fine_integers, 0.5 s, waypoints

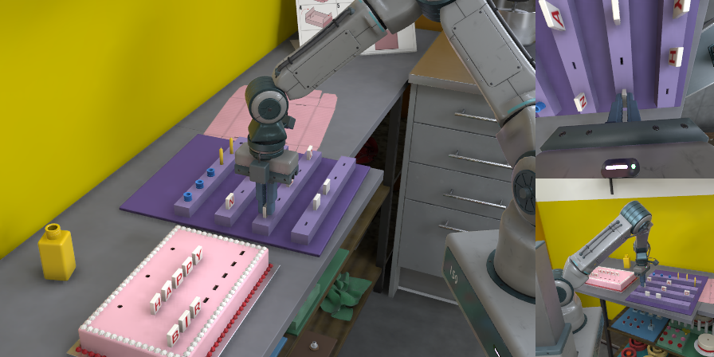R 451 -327 51, 0 0 -100, -87 49 0, 7. Base. Camera 599 847 804, -11 -86 -50, -99 13 0
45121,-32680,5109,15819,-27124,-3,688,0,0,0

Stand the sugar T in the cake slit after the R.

45145,-32594,8182,15794,-27085,-6,369,5,0,5
